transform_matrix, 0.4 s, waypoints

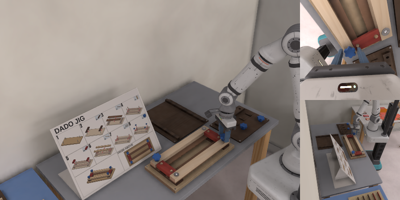R 352 171 927, 0 0 -100, 98 -21 0, 46. Base. Camera -525 1032 1922, 73 -40 -55, -50 -87 -4
matrix: 0.211 0.977 -0.002 0.352 0.977 -0.211 -0.002 0.171 -0.003 -0.001 -1.000 0.927; gripper: 0.046
base: 0.000 0.000 0.000

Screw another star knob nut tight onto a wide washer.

matrix: 0.111 0.994 0.000 0.356 0.994 -0.111 -0.001 0.157 -0.002 0.000 -1.000 0.967
